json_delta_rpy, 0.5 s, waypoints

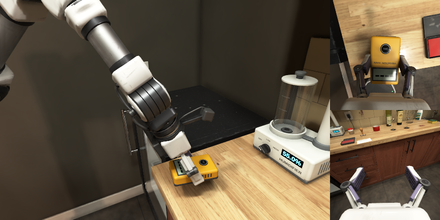R 570 -307 1007, 86 45 -24, 46 -89 -4, 96. L 655 335 988, 34 23 -91, 54 -84 -1, 65. Camera 755 -28 1338, -37 82 -44, 92 38 -7

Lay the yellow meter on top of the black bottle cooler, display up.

{"right": {"position": {"x": -0.3, "y": 0.5, "z": 0.3}, "rotation": {"roll": -0.1, "pitch": -0.1, "yaw": 0.0}}, "left": {"position": {"x": -59.3, "y": 182.3, "z": -0.4}, "rotation": {"roll": -0.4, "pitch": -0.3, "yaw": 7.1}, "grip": 0.58}}
